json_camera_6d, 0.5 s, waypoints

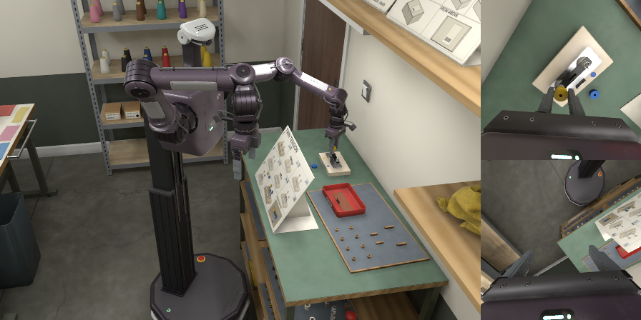R 14 15 1330, 1 84 55, 36 -51 78, 110. L 463 -62 2187, 1 84 55, -71 39 -59, 27. Base. Camera 1238, -1 -84 -55
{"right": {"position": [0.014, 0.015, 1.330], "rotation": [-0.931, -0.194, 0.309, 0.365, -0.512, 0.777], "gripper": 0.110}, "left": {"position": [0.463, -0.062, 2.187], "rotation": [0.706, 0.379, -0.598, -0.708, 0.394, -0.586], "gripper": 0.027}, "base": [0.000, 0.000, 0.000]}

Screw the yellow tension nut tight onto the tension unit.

{"right": {"position": [0.014, 0.016, 1.330], "rotation": [-0.931, -0.193, 0.309, 0.364, -0.513, 0.777], "gripper": 0.110}, "left": {"position": [0.462, -0.062, 2.188], "rotation": [0.157, 0.536, -0.830, -0.988, 0.094, -0.126], "gripper": 0.042}, "base": [0.000, 0.000, 0.000]}
